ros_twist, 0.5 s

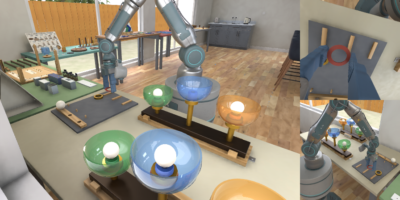R 471 -147 73, -3 9 -100, -32 94 10, 58. Base. Camera 737 805 484, -43 -79 -44, -88 47 1

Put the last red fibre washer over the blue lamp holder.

twist: {linear: {x: -0.021, y: 0.218, z: 0.106}, angular: {x: 0.00, y: 0.00, z: 0.00}}
gripper: {position: 0.054}
cmd_vel: {linear: {x: 0.000, y: 0.000}, angular: {z: 0.000}}
